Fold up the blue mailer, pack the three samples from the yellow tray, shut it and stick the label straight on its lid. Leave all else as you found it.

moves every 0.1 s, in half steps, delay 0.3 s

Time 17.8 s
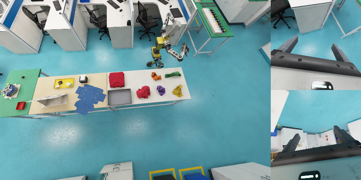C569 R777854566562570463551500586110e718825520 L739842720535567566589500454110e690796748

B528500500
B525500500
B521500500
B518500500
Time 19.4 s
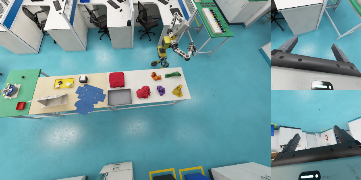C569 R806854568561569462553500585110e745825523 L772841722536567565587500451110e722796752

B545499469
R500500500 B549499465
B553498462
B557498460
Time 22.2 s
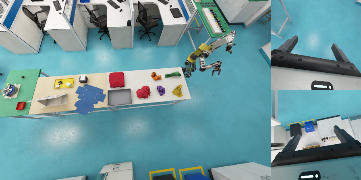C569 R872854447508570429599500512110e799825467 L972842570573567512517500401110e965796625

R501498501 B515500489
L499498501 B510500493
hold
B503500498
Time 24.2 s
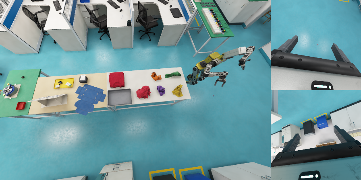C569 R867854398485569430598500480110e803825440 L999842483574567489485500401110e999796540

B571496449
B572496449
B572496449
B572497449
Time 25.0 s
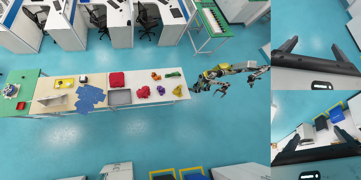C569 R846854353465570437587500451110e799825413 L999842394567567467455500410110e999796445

B563497456
B559498458
B556498460
B552498463
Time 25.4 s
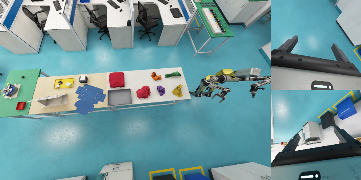C569 R832854335456570443579500439110e794825401 L990842352561567457443500418110e999796399

R500500500 B548498466
B544499469
B539499473
L501500501 B533500476
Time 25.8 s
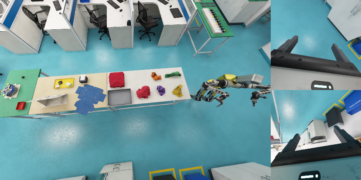C569 R817854319449570450570500428110e787825389 L975842315555567449432500427110e999796353

B528500480
R501498501 B523500484
R501500499 B517500488
B511500492
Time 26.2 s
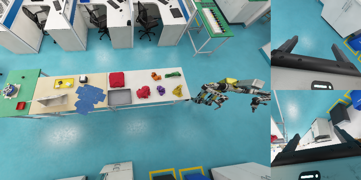C569 R807854311445570454564500423110e783825384 L964842294550567445426500432110e999796331

hold
hold
hold
hold
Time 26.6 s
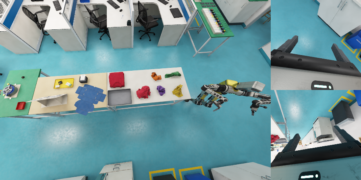C569 R803854308443570456561500421110e782825382 L959842286548567443424500435110e999796323

hold
hold
B503500498
B507500495
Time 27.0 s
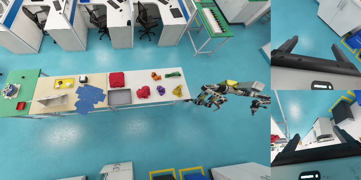C569 R803854308443570456561500421110e782825382 L960842286548567443424500435110e999796323

B512500492
B517500489
B522500485
B526499482
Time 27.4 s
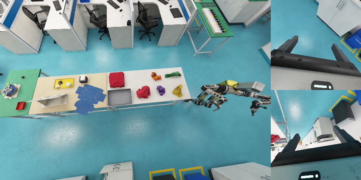C569 R801854308443569457560500420110e782825381 L958842284548567443423500436110e999796322

B530499480
B534499477
B538499474
L499500499 B541499471
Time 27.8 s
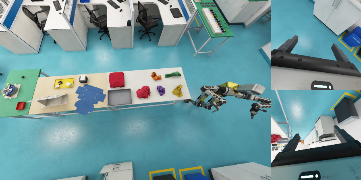C569 R795854303441569459557500418110e779825378 L950842272545567441420500439110e998796309

B545499469
R499500501 B549499467
B552498465
B555498462
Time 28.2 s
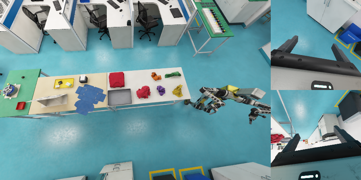C569 R781854296437569465548500412110e772825371 L933841250539567437415500447110e983796279

B558498460
B561498458
B564497457
B566497455
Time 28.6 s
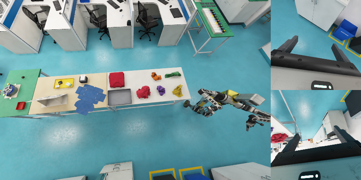C569 R764854288433569473538500407110e764825364 L909842225531567433409500457110e962796249

L497500500 B568497453
B569497452
B571497452
B572497451
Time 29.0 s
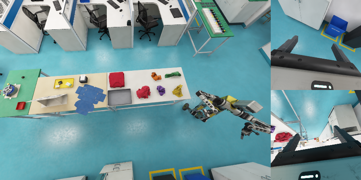C569 R742854282430570482525500403110e753825357 L877842199522567429404500470110e933796215

B573497450
B573497450
B574496450
B574496449
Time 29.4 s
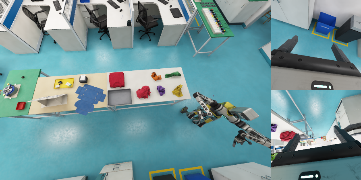C569 R721854279429570492512500401110e743825353 L844842179512567427401500483110e906796191

B573496449
B573497450
B572497451
B571497452
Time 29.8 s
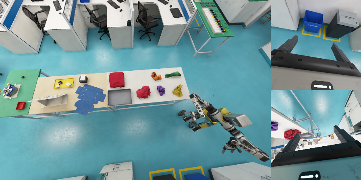C569 R695854279428570503496500400110e729825348 L801842161501567426400500499110e864796163

B570497452
B568497453
B566497455
B564498457
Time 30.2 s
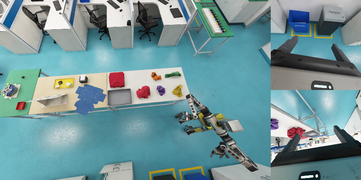C569 R671854282429570514481500402110e714825346 L757842150489567426401500514110e820796143

B562498458
B559498459
B556498461
B553498464
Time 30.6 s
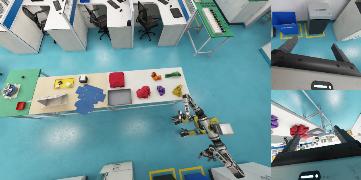C569 R647854290432570524466500406110e698825346 L712842145478567429404500529110e767796128

B550498466
B546498468
B542499471
L503500500 B538499474
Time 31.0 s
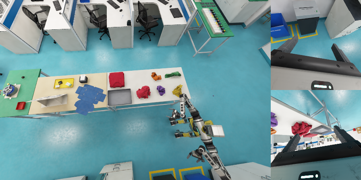C569 R632854297435570531457500410110e689825348 L682842147471567431408500539110e739796124

B535500476
B531500479
B526500482
R501500499 L501498499 B522499485
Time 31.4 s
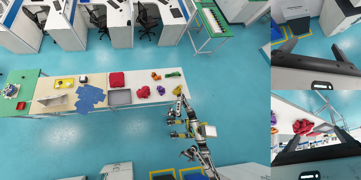C569 R619854304438570537449500414110e681825350 L656842150465567434412500547110e710796122

B518499488
L500500500 B513500491
B508500494
R501498499 B504500497
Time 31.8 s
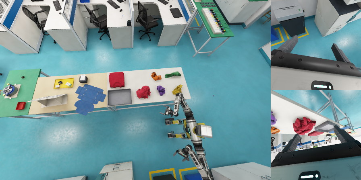C569 R612854309441570540444500417110e675825352 L640842154461567436414500552110e689796123

B503500500
B505500501
B509500501
B514500501
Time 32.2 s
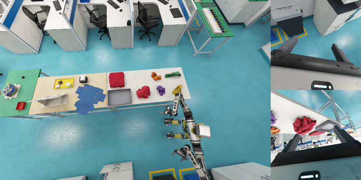C569 R610854310441570541443500418110e674825352 L636842154461567437415500553110e685796123

B519500502
B523500502
B527500503
B532500503
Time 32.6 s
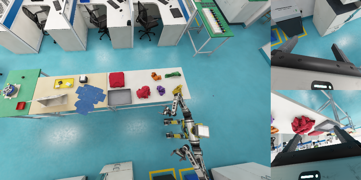C569 R605854310441569541443500418110e670825352 L632842154461567437415500552110e682796122

B536500504
B539501504
B543501504
B546500505
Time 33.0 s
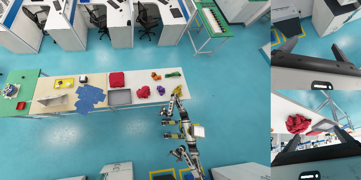C569 R592854308440569540444500417110e657825351 L620842152461567436414500552110e671796121

B550500505
B553500505
B556500506
B559500506
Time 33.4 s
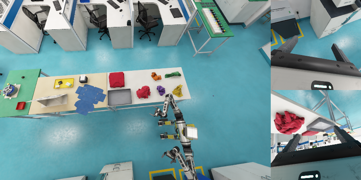C569 R571854305440570539445500416110e637825349 L602842149462567436414500550110e654796119

B562501506
B564501506
B566500507
B568500507
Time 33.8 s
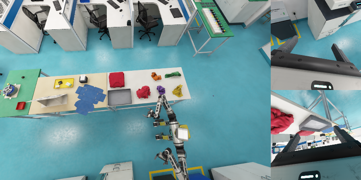C569 R545854301439570538447500415110e610825346 L578842146463567435413500549110e631796117

B570500507
B571501507
B572501508
B573501508
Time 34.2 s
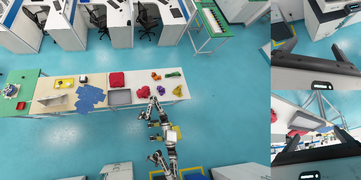C569 R514854295438570537449500414110e578825341 L550842141465567434412500547110e604796113

B573500507
B574500507
B574500508
B574501508
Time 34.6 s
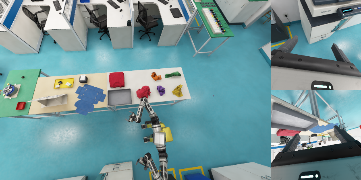C569 R480854287438570536451500413110e544825336 L520842134466567434411500545110e575796108

B573501507
R500500500 B572501507
B571500507
B570500507
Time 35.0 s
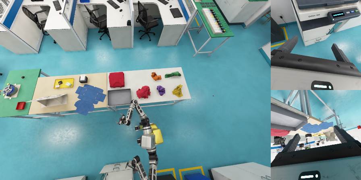C569 R446854280437570534453500412110e509825329 L489842128468567433410500543110e545796102

B568500507
B566501507
B564501507
B562500506
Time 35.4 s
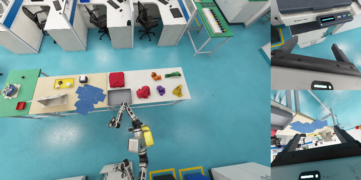C569 R413854272436570533455500411110e475825322 L460842120469567432409500541110e516796096

B560500506
B557500506
B553500505
B550500505
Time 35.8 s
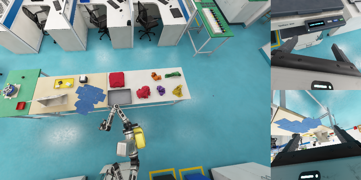C569 R384854263435570531456500410110e444825315 L434842113471567432408500539110e491796090

B547501505
B543501505
B540500504
B536500503
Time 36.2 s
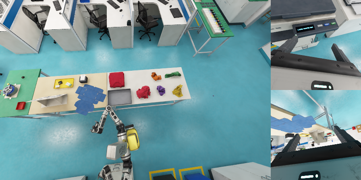C569 R358854256435570530458500409110e414825307 L411842106472567431407500537110e464796083

B532500503
B527500503
B523500503
B519500502
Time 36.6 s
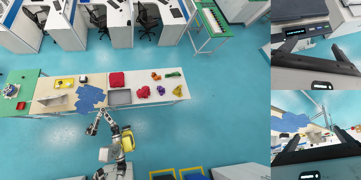C569 R343855251435570530459500409110e400825304 L397842102473567431407500536110e453796080

B515500501
B510500501
B506500501
hold
